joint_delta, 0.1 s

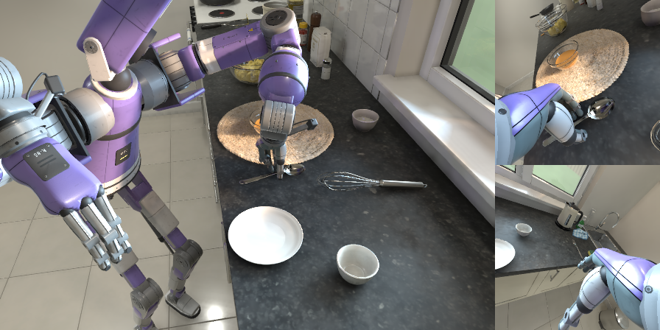R joints 139 72 -61 116 -90 103 -138, 430 -300 279, 0 0 -100, 100 0 0, 96, tips 15 -12 123, 21 106 124, 4 106 125, -13 107 122. L joints 146 42 -122 115 -70 94 26, 414 210 24, 20 -8 -98, 76 -62 20, 27, tips 15 -25 124, 24 -67 125, 6 -68 125, -10 -40 66. Torso joints 382. Camera 803 -440 654, -47 62 -63, 81 59 -2

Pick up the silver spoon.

Rt500500500i500500500 L492498498498493493501499t500500499i500500500m500500500r500500500
